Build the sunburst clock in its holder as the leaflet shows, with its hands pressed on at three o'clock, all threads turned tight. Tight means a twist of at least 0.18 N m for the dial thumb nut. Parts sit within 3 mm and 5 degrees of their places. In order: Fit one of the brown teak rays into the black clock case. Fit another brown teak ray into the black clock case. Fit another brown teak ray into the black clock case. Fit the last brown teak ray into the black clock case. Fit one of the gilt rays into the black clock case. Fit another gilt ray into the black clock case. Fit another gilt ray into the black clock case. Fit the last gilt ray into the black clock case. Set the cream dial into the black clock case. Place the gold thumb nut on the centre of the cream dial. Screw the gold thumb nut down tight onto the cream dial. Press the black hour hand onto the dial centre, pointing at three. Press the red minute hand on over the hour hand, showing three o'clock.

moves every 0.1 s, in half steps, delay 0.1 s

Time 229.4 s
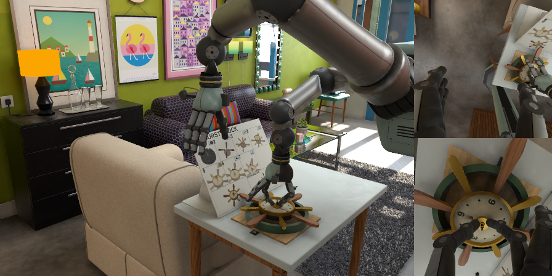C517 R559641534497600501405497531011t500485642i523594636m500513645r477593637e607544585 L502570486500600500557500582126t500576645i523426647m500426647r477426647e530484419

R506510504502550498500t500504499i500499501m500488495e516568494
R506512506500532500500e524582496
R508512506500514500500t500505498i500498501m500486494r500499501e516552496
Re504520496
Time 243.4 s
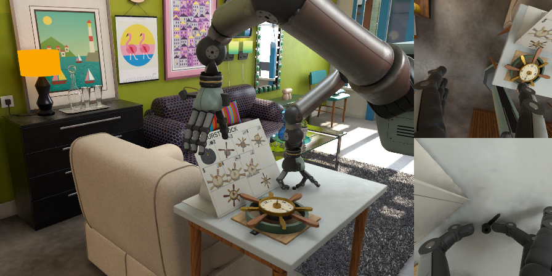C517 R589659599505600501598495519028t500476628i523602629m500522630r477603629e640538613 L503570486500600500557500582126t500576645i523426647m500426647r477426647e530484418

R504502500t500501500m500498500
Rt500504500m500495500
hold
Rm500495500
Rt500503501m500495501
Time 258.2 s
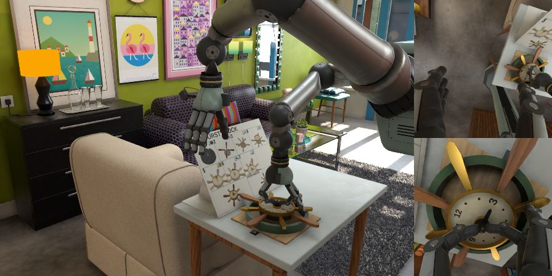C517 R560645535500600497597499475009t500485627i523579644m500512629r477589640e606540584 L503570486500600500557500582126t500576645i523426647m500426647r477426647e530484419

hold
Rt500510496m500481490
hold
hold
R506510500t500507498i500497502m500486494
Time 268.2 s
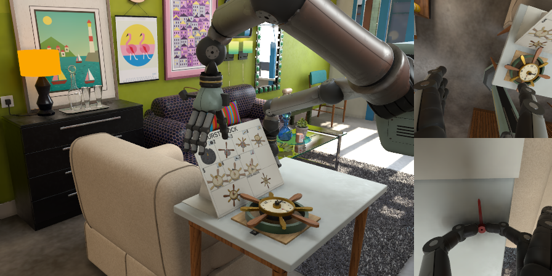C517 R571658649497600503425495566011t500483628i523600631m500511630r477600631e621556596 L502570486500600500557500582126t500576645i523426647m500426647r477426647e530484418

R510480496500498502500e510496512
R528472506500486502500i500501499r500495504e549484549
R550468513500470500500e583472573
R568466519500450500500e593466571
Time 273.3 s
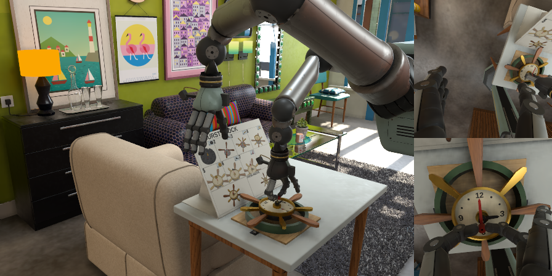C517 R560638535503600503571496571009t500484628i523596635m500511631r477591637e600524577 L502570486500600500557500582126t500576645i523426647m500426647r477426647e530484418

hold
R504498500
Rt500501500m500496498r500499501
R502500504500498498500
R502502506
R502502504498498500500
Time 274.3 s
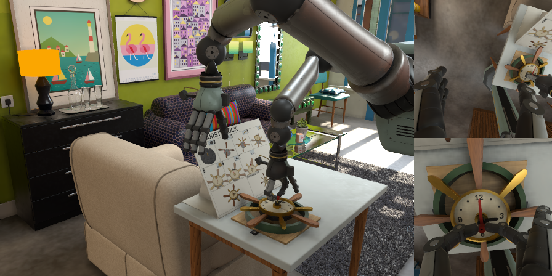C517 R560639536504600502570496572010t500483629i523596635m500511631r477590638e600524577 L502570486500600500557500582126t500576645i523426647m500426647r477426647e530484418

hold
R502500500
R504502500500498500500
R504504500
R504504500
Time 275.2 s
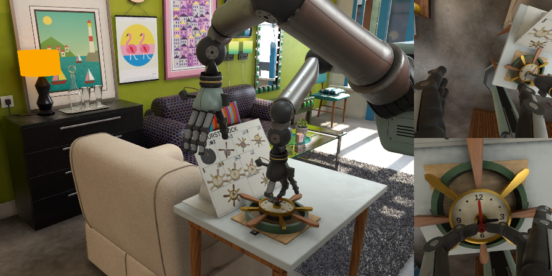C517 R560640536504600503569495572009t500483629i523596635m500510631r477590638e600525576 L502570486500600500557500582126t500576645i523426647m500426647r477426647e530484418

R504502500
hold
hold
hold
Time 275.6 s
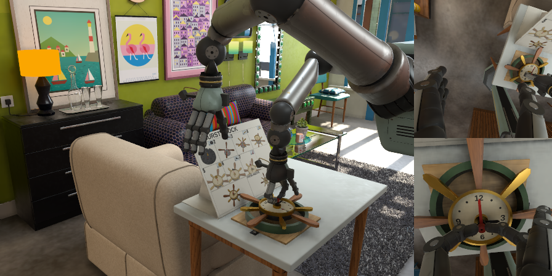C517 R560641536504600503569495572010t500483629i523596635m500510631r477590638e600526576 L502571486500600500557500582126t500576645i523426647m500426647r477426647e530484418

Rt500504498m500494497
Rt500507497i500499501m500489494r500498501
Rt500511494i500497502m500484490r500495503
Rt500512493i500496503m500482488r500493504
Ri500496503r500493504
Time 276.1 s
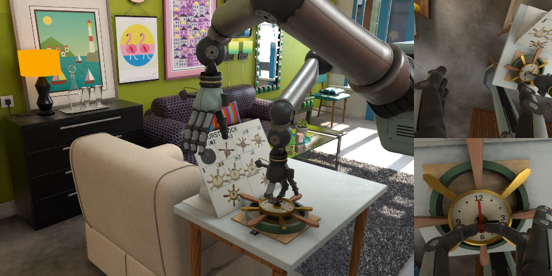C517 R560641536504600503569495572008t500484628i523595635m500510630r477589639e600526576 L502571486500600500557500582126t500576645i523426647m500426647r477426647e530484418

Rt500512493i500495503m500481488r500493504
Rt500511494i500497502m500483489r500494503
R504502500m500482488r500495502
R504506500t500512493i500496502
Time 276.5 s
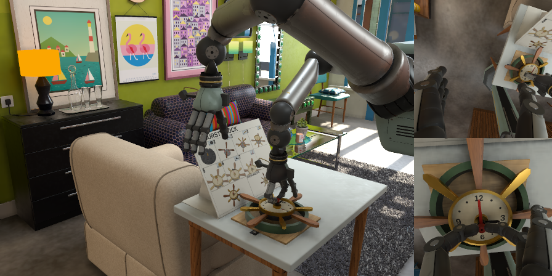C517 R560641536504600503569495572008t500484628i523589640m500510630r477581644e600526576 L502570486500600500557500582126t500576645i523426647m500426647r477426647e530484418

R504508500i500496502m500481488
R504512500
R504516498t500512494i500496502
R506514496i500495502
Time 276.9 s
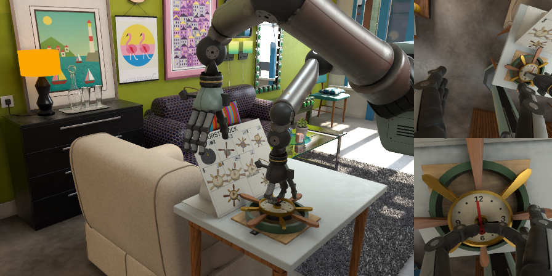C517 R560642536504600503569495572005t500486627i523585642m500508629r477578645e600526576 L503570486500600500557500582126t500576645i523426647m500426647r477426647e530484418

R506516496
Ri500496502m500483491
R508516498t500510497i500497502m500482491
hold
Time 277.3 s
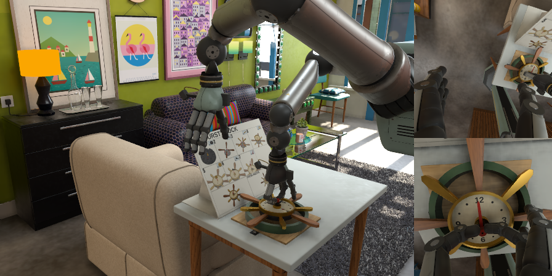C517 R560642536504600503569496572005t500487625i523580644m500509628r477578645e600527576 L503570486500600500557500582126t500576645i523426647m500426647r477426647e530484419

R508516498
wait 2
R508508498500500500500t500507499i500500499m500487495r500499500
R508502498t500504500m500490497
R506498496t500503501m500493498
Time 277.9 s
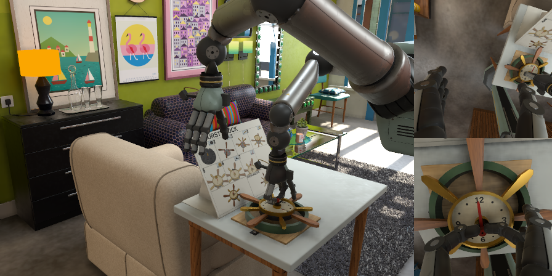C517 R560642536504600503569496572005t500486626i523578645m500509628r477577645e600527576 L503571486500600500557500582126t500576645i523426647m500426647r477426647e530484419

R506496496t500502501i500499500m500494499
Rt500502500i500501500m500495498r500502500
R506498498t500501500i500504498m500496498r500505498
Rt500500501i500510495m500499500r500510495
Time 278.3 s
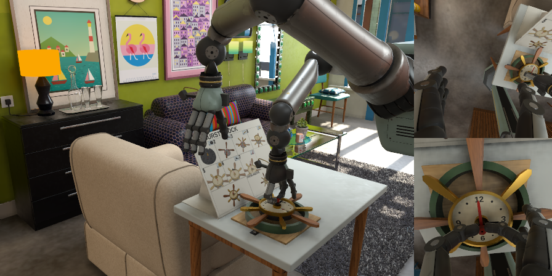C517 R560642536504600503569496572007t500485628i523577645m500509630r477577645e600526576 L502571486500600500557500582126t500576645i523426647m500426647r477426647e530484418

R504498498i500513493r500513493
R504494498i500514492r500514492
R506492498i500511493r500511493
R504490498i500507495r500508495
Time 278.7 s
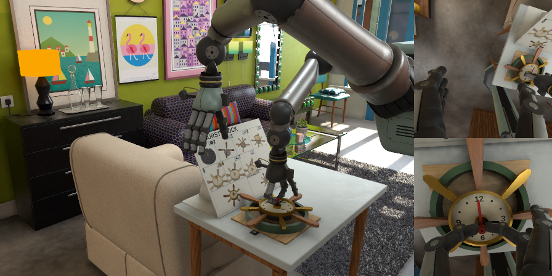C517 R560641536504600503569495572009t500484629i523590639m500510631r477590639e600526576 L502570486500600500557500582126t500576645i523426647m500426647r477426647e530484418

R504490498
Rt500501499i500503498r500503498
R502496500i500502498r500502498
hold
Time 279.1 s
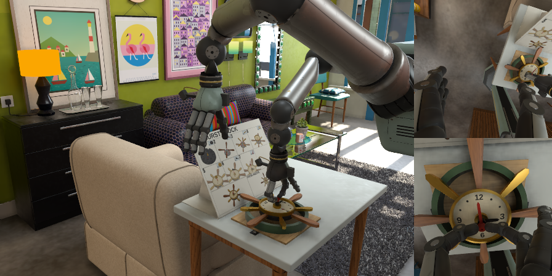C517 R560640536504600503569496572009t500484630i523597634m500510631r477598633e600525577 L502570486500600500557500582126t500576645i523426647m500426647r477426647e530484418

hold
Rr500503497
hold
R504498500i500501500
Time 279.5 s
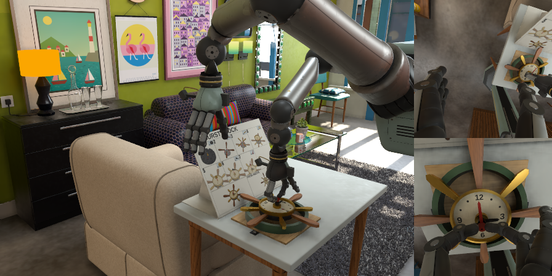C517 R560640536504600503569496572009t500484629i523598633m500510631r477596635e600525577 L502570486500600500557500582126t500576645i523426647m500426647r477426647e530484418

hold
hold
R504500500
R504504500i500501499
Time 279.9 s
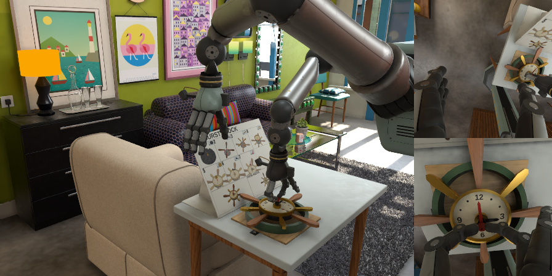C517 R560640536504600503569496572009t500484629i523600632m500510631r477596635e600525577 L502570486500600500557500582126t500576645i523426647m500426647r477426647e530484418

R502504500
R502504500
R504506500
hold
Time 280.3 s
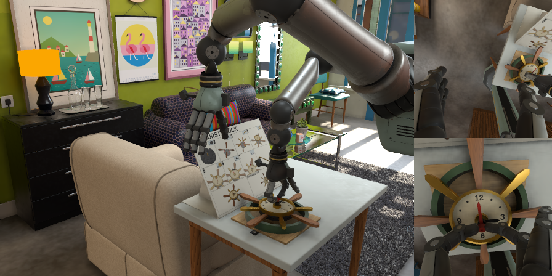C517 R560640536504600503569496572009t500484629i523599633m500510631r477596635e600525577 L502570486500600500557500582126t500576645i523426647m500426647r477426647e530484418

hold
R504502500
hold
hold
hold
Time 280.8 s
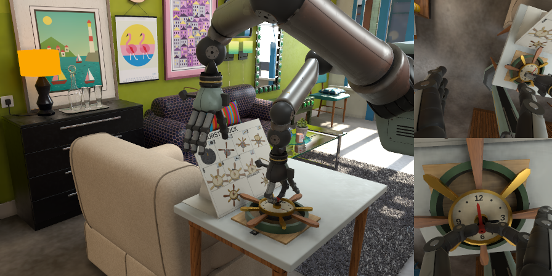C517 R560641536504600503569496572009t500484629i523599633m500510631r477596635e600526577 L502570486500600500557500582126t500576645i523426647m500426647r477426647e530484418

R502500498t500502499i500501499m500497498r500504497
R502498498498500500500t500503499i500499500m500496498r500502498
R504498500492500494500i500499501r500501499
R504498500488502486500
R502498500484504482500i500501499r500496503
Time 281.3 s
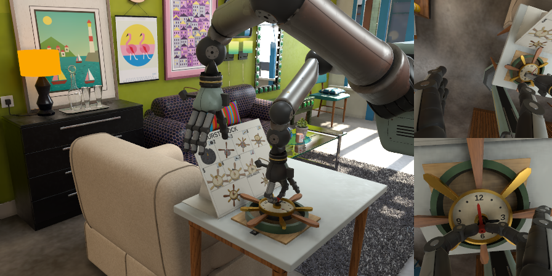C517 R560641536506600500569496572008t500484628i523596635m500510631r477597634e600526577 L502570486500600500557500582126t500576645i523426647m500426647r477426647e530484418

R502500498482502480500
R504500500482502482500
R504498500486502484500i500498501r500497502
R504498500490502488500i500497502
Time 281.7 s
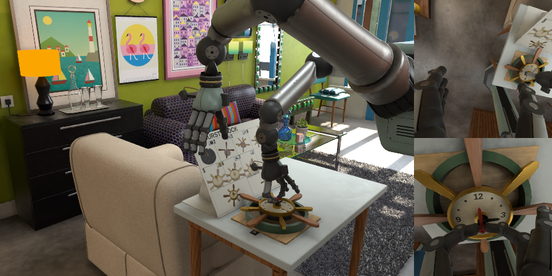C517 R560641535519597487570496571008t500484629i523596635m500510631r477594636e600529577 L502570486500600500557500582126t500576645i523426647m500426647r477426647e530484418

R504498498494500494500i500496503
R504498498498500498500i500496502r500498501
hold
hold
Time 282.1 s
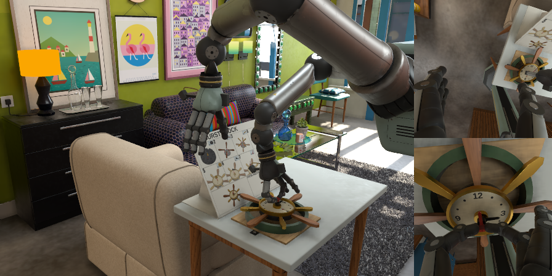C517 R560641535525595482570495571008t500484629i523591638m500510631r477591638e600530576 L502570486500600500557500582126t500576645i523426647m500426647r477426647e530484418

Rt500501499i500501500m500498499
Rt500501500i500502499m500499500r500501499
Rt500499500m500501500
Rt500499500
Rt500498500m500501500r500501500
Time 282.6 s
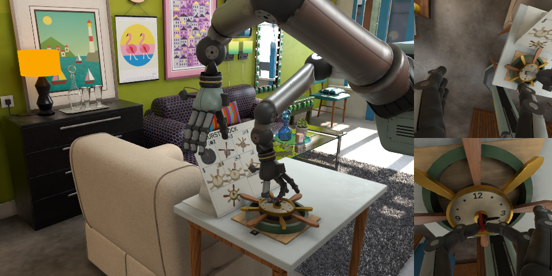C517 R560641535525595482570495571009t500484629i523592637m500511631r477591638e600530576 L502570486500600500557500582126t500576645i523426647m500426647r477426647e530484418

Rt500498500m500501500
Rt500494500i500501500m500506499r500501500
Rt500493500i500505496m500509499r500505496
Rt500496500i500507495m500507499r500507494
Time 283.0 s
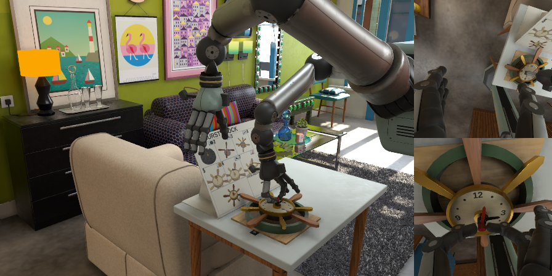C517 R561641535525595482570495571016t500481629i523593637m500514631r477592637e600530576 L502570486500600500557500582126t500576645i523426647m500426647r477426647e530484418

Rt500499500i500507494m500503500r500508493
Rt500502500i500506495r500506495
Ri500504497r500504497
Rr500503498
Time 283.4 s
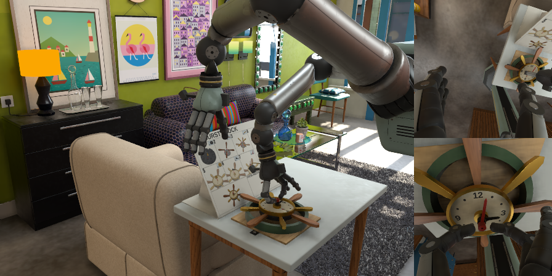C517 R560641535525595482570495571024t500478629i523600631m500519630r477600631e600531576 L502570486500600500557500582126t500576645i523426647m500426647r477426647e530484418

Ri500501499
hold
hold
R502498500502500504500i500503497
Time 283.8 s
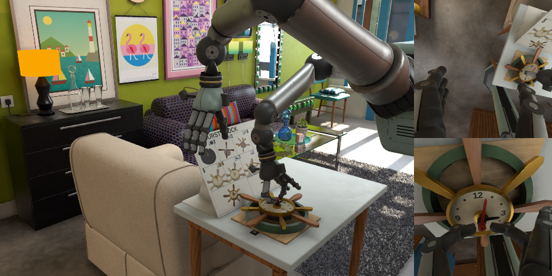C517 R560641535525595482570495571022t500479629i523600632m500519630r477603629e600530576 L502570486500600500557500582126t500576645i523426647m500426647r477426647e530484418

R502496500508498510500i500504496
R504492500512498514500i500504496
R504490500514498516500
R504490502516498518500
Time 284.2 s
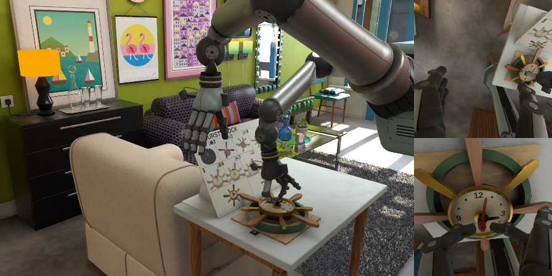C517 R560640535518598489570496571022t500479629i523599632m500519630r477603629e600529577 L502570486500600500557500582126t500576645i523426647m500426647r477426647e530484418

R504490502516498518500
R504492500514498516500
R502494500510498512500i500504496
R502494500508498508500
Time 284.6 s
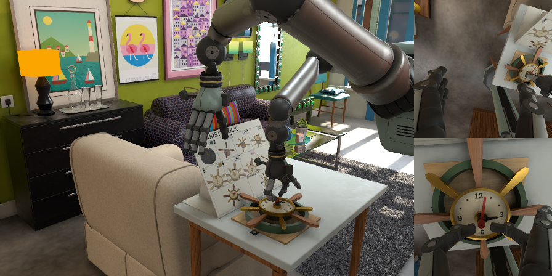C517 R560638535506600500569496572022t500479629i523599633m500519630r477603629e601525578 L503570486500600500557500582126t500576645i523426647m500426647r477426647e530484418

R502496500504500504500
hold
R504500500i500504496
hold
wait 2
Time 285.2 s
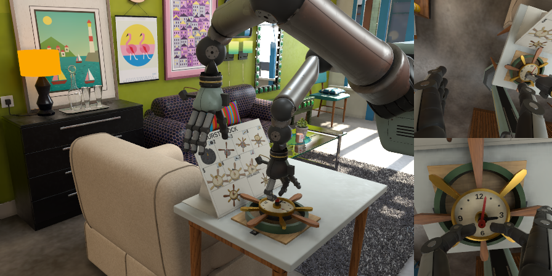C517 R560638536503600502569496572022t500479629i523598633m500519630r477603629e601524577 L502570486500600500557500582126t500576645i523426647m500426647r477426647e530484418

R502504500i500504496
R504512500
R504514500
R502508500
R502504500i500504496
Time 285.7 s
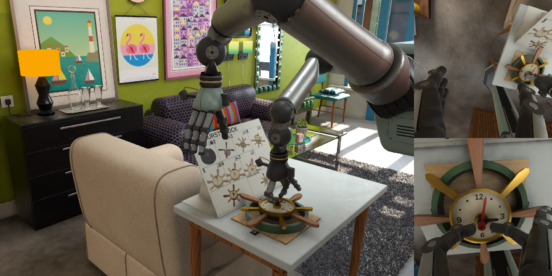C517 R560640535503600502569496572022t500479629i523598633m500519630r477603629e600526577 L502570486500600500557500582126t500576645i523426647m500426647r477426647e530484418

hold
hold
hold
Rt500503500i500505496m500497500
Rt500505500m500495500
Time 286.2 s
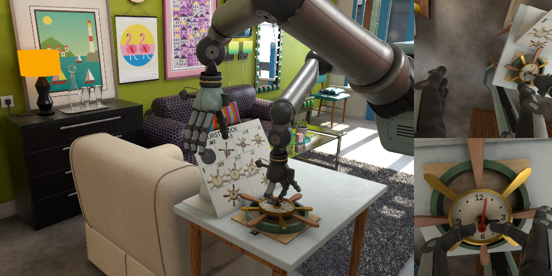C517 R560641535503600502569496572022t500479629i523598634m500519630r477603629e600526577 L502570486500600500557500582126t500576645i523426647m500426647r477426647e530484418

hold
Rt500504500i500503497m500495500
Rt500503500m500495500
Rt500498500
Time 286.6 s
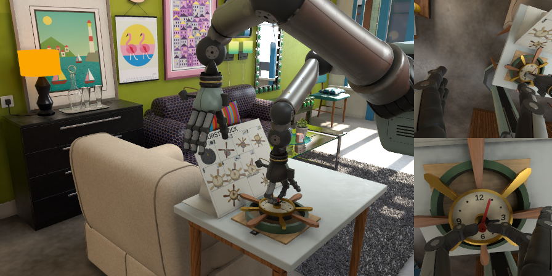C517 R560641535503600502569496572012t500484629i523601631m500514630r477603629e600526577 L502570486500600500557500582126t500576645i523426647m500426647r477426647e530484418

Rm500498500
Rt500500499i500502498m500499499r500499501
Ri500501499r500497502
Rt500503499i500500499m500498499r500497503
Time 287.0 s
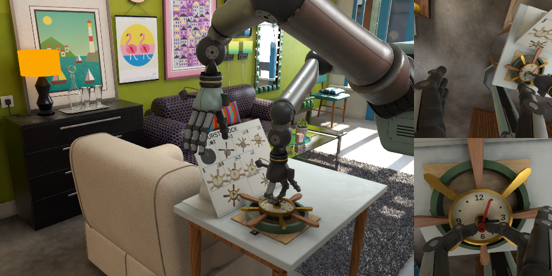C517 R560641535503600502569496572012t500482629i523599632m500512630r477602629e600526577 L502570486500600500557500582126t500576645i523426647m500426647r477426647e530484418

Rr500497502
Ri500501499r500496504
Rr500496503
R504498500500494500500i500503498r500497503
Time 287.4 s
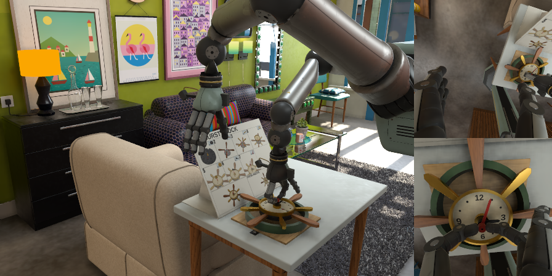C517 R560641535503600502569496572010t500484629i523596635m500512630r477598633e600526577 L502570486500600500557500582126t500576645i523426647m500426647r477426647e530484418

R504498502500486500500
R502498502500480500500
R502498500500476500500r500501499
R502498500500476500500
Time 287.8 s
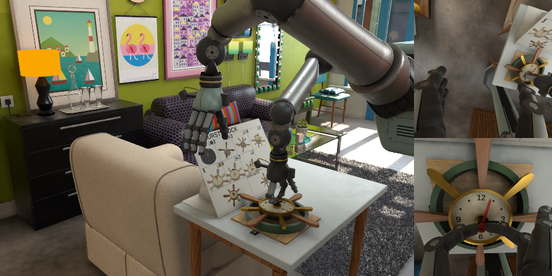C517 R560641536503600503561496579010t500484629i523598633m500512630r477596635e600525576 L502570486500600500557500582126t500576645i523426647m500426647r477426647e530484418

R504498500500476500500
R504498500500476500500e496488490
R502498500498478500500r500499501
R502498500498484500500
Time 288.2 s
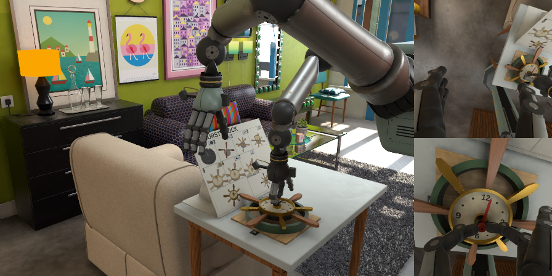C517 R560641535503600503545496589010t500484629i523598633m500512630r477597634e599523575 L502571486500600500557500582126t500576645i523426647m500426647r477426647e530484418

R502500502500492500500
Rr500501499
hold
R504498500
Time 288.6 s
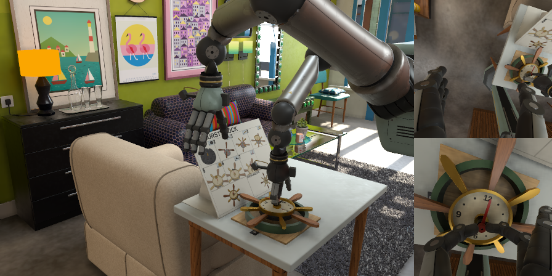C517 R560641536503600503540496592010t500484629i523598633m500511630r477596635e599522574 L502570486500600500557500582126t500576645i523426647m500426647r477426647e530484418

Rr500499500
hold
Rr500498502
hold
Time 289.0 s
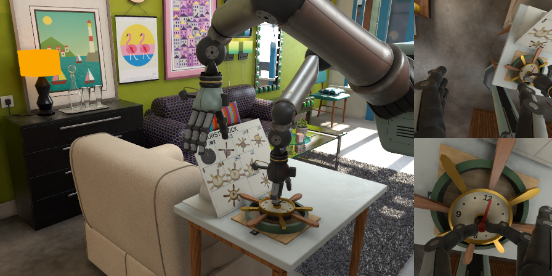C517 R560641536503600503540496592010t500484629i523598633m500511630r477596634e599522574 L502570486500600500557500582126t500576645i523426647m500426647r477426647e530484418

Rt500501500m500499500r500499500
Rt500500499m500499500r500501499
Rt500499500m500501500r500499500
Rr500498501
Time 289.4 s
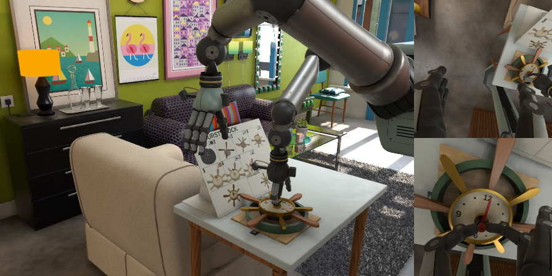C517 R560641536503600503540496591011t500483629i523598633m500512631r477594637e599522574 L502570486500600500557500582126t500576645i523426647m500426647r477426647e530484418

Rt500498500m500502500r500498501
Rt500498500m500502500r500504496
Rt500495500m500504500
Rt500497500m500504500
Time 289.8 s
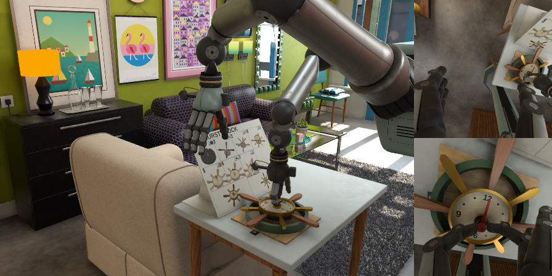C517 R560641536503600503540496591014t500482629i523598633m500514631r477589640e599522574 L502570486500600500557500582126t500576645i523426647m500426647r477426647e530484418

Rt500499500i500502498m500504500r500509493
Ri500503497r500509493
Ri500504497r500509493
Rr500507494
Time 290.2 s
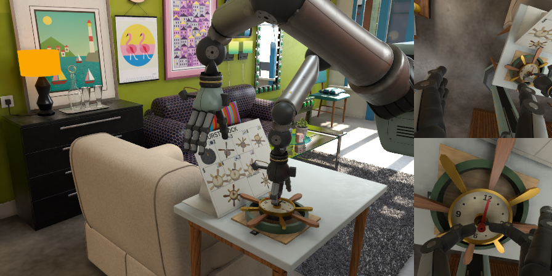C517 R560641536503600503540496591020t500480629i523600631m500518631r477594636e599522574 L502570486500600500557500582126t500576645i523426647m500426647r477426647e530484418

Rr500507494
Rr500504496
hold
Rr500504496
Rr500502498
hold
R502496500
R502490500r500502498
R502486500
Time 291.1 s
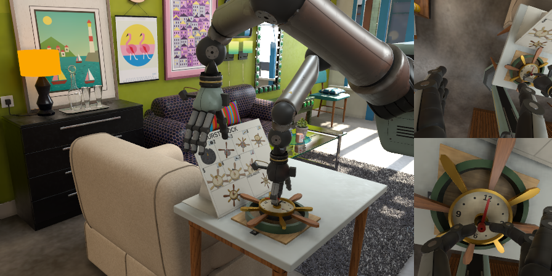C517 R560641536503600503540496591020t500480629i523602629m500518631r477597634e599522574 L502570486500600500557500582126t500576645i523426647m500426647r477426647e530484418

R504484502
R504488502r500504497
hold
hold
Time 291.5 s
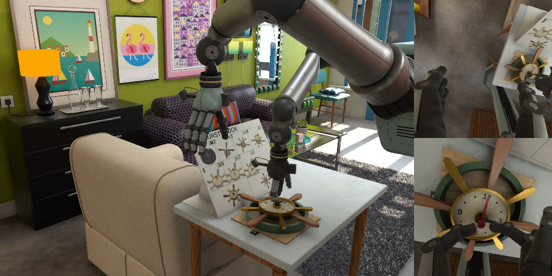C517 R560638536503600503540496591020t500480629i523602629m500518631r477595635e600520575 L502570486500600500557500582126t500576645i523426647m500426647r477426647e530484418

R502498500r500504496
Rr500504496
hold
R504498500
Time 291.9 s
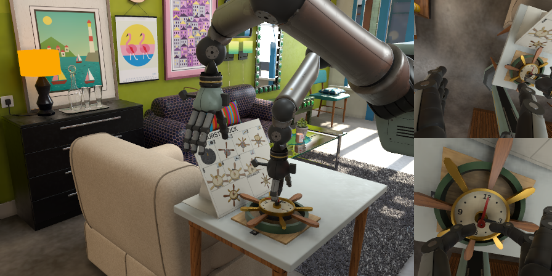C517 R560638536503600503540496591020t500480629i523602629m500518631r477598633e600520575 L502570486500600500557500582126t500576645i523426647m500426647r477426647e530484418

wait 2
R502496498t500504500m500496500
R500494498t500505500m500495500
Rm500495500
Rt500504500m500495500
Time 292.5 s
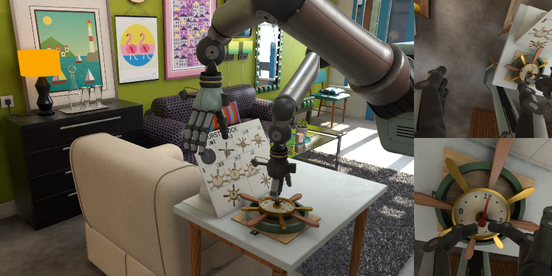C517 R560637535503600503540496591014t500483629i523602629m500515631r477598633e600520575 L502570486500600500557500582126t500576645i523426647m500426647r477426647e530484418

R504498500t500503500m500496500
Rt500503500
R502500500t500499500
Rt500503498i500498502m500494497r500503498
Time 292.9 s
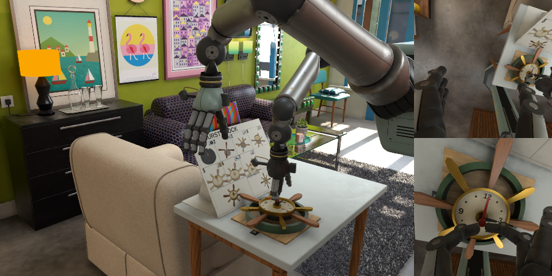C517 R560637535503600503540496591007t500486629i523602629m500511631r477598633e600520575 L502570486500600500557500582126t500576645i523426647m500426647r477426647e530484418

R504502500t500501500i500500499m500499500r500504496
R504504500t500501499m500498499
R504504500t500501500m500502501
R502504500t500501501m500502501
